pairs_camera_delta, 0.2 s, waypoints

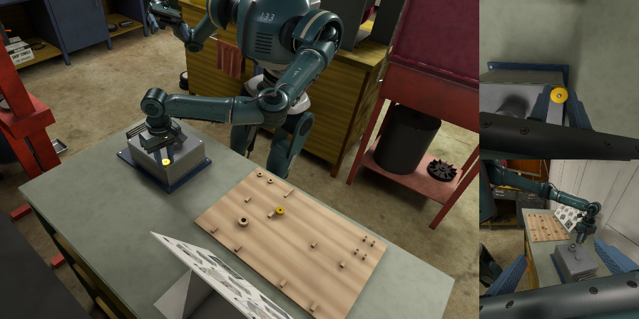R -236 -444 1122, 40 79 -45, -76 2 -65, 110. L -225 5 976, -3 73 68, -77 42 -48, 27. Base. Camera 800, 3 -73 -69

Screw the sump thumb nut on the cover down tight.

R: position x=+0 y=+0 z=+0 | L: position x=+0 y=+0 z=+0 rotation rx=+0.0 ry=+0.8 rz=+0.7 grip=-3
